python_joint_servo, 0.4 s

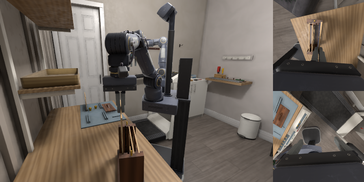R joints -1 5 15 93 -21 88 18, 388 -218 395, 0 0 -100, 0 -100 0, 110. L joints 71 23 -34 59 17 81 19, 44 730 292, 0 0 -100, 87 50 0, 3. Torso joints 585. Base. Camera -165 1108 471, 35 -90 -25, -93 -36 0
right.servo_j([-0.022, 0.092, 0.261, 1.629, -0.359, 1.528, 0.319])
right.gripper.move(0.110)
left.servo_j([1.248, 0.407, -0.602, 1.035, 0.299, 1.419, 0.328])
left.gripper.move(0.003)
torso.move(0.585)
base.move(0.000, 0.000, 0.000)

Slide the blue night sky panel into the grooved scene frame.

left.servo_j([1.251, 0.467, -0.585, 1.147, 0.328, 1.256, 0.302])
left.gripper.move(0.000)
